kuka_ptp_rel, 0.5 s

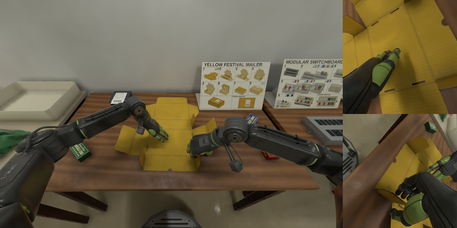R joints 56 53 -70 125 70 -66 -24, 365 -127 68, 18 -17 -97, 3 98 -17, 30, tips 15 24 125, 21 69 126, 4 70 125, -13 70 121, -27 72 109. L joints 64 32 -74 91 72 -78 -21, 471 119 33, -8 38 -92, -23 89 39, 30, tips 55 -104 74, 27 -143 97, 4 -153 102, -17 -142 101, -39 -121 88. Torso joints 393. Base. Head 0 45. Camera 103 -1 585, 71 0 -71, 0 -100 0

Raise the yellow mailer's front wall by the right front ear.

R: PTP_REL {A1 -0.01, A2 -0.27, A3 0.03, A4 -0.14, A5 -0.31, A6 -0.09, A7 0.63}
R: GRIP(11.7)
R: SET_thumb({thumb_x 0.1, thumb_y 9.5, thumb_z -0.3})
R: SET_index({index_x 0.0, index_y -10.9, index_z 0.1})
R: SET_middle({middle_x -0.1, middle_y -10.7, middle_z 0.7})
R: SET_ring({ring_x -0.5, ring_y -8.9, ring_z -0.2})
R: SET_little({little_x 0.1, little_y -9.2, little_z 0.1})
L: PTP_REL {A1 0.00, A2 -0.02, A3 0.00, A4 -0.05, A5 0.02, A6 0.00, A7 -0.03}
L: GRIP(26.9)
L: SET_middle({middle_x 0.0, middle_y -1.1, middle_z -0.9})
L: SET_ring({ring_x -0.4, ring_y -0.2, ring_z -0.2})
L: SET_little({little_x 0.2, little_y 1.5, little_z 2.0})
